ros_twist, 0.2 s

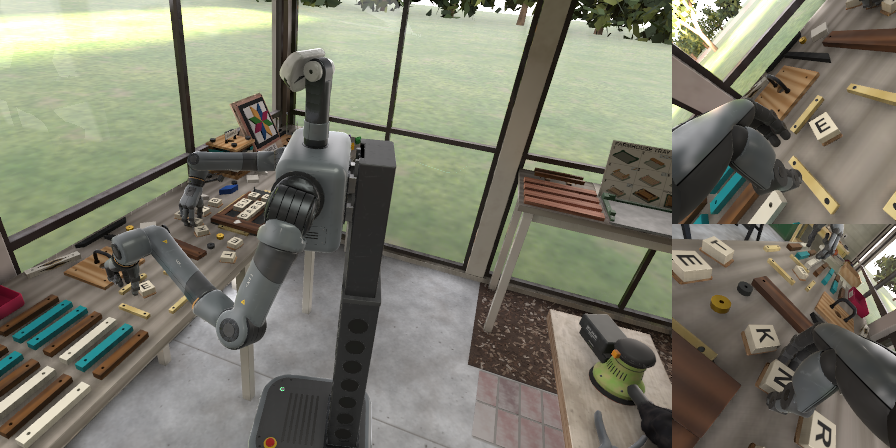R 544 -364 873, -1 -1 -100, 18 98 -2, 39, tips 17 18 124, 26 73 125, 6 73 124, -13 40 67. L 551 120 935, 0 0 -100, -81 59 0, 45, tips 17 -16 124, 26 -77 125, 6 -78 125, -13 -40 67. Base. Camera -53 1026 1744, 3 -86 -51, -99 -8 8

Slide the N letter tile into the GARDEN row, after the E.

right_twist: {linear: {x: 0.000, y: 0.000, z: 0.000}, angular: {x: 0.00, y: 0.00, z: 0.00}}
right_gripper: {position: 0.035}
right_thumb: {thumb_x: -0.005, thumb_y: -0.012, thumb_z: 0.000}
right_index: {index_x: -0.001, index_y: 0.003, index_z: 0.000}
right_middle: {middle_x: 0.000, middle_y: -0.012, middle_z: 0.000}
right_ring: {ring_x: 0.000, ring_y: 0.000, ring_z: 0.000}
left_twist: {linear: {x: 0.000, y: 0.000, z: 0.000}, angular: {x: 0.00, y: 0.00, z: 0.00}}
left_gripper: {position: 0.045}
left_thumb: {thumb_x: 0.000, thumb_y: 0.000, thumb_z: 0.000}
left_index: {index_x: 0.000, index_y: 0.000, index_z: 0.000}
left_middle: {middle_x: 0.000, middle_y: 0.000, middle_z: 0.000}
left_ring: {ring_x: 0.000, ring_y: 0.000, ring_z: 0.000}
cmd_vel: {linear: {x: 0.000, y: 0.000}, angular: {z: 0.00}}
